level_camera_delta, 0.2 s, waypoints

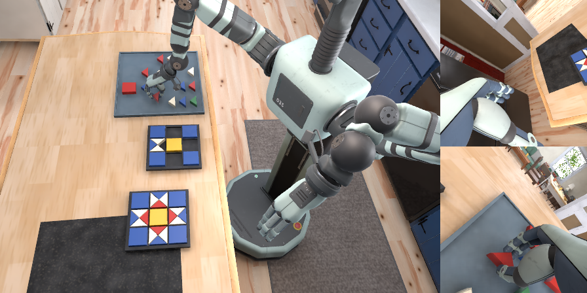R -185 984 912, -1 100 -1, -100 -1 -1, 18, tips 13 23 104, 20 52 106, 5 53 105, -8 34 51. L 172 609 252, 1 100 0, 82 0 57, 81, tips 13 10 103, 18 -89 104, 3 -89 105, -11 -90 102. Base. Camera 1021, 7 82 56, 100 -8 0

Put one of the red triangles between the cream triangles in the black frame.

R502485493500499500485t501509497i499494498m500495498r500500499 L501494501499500501500 B500500500
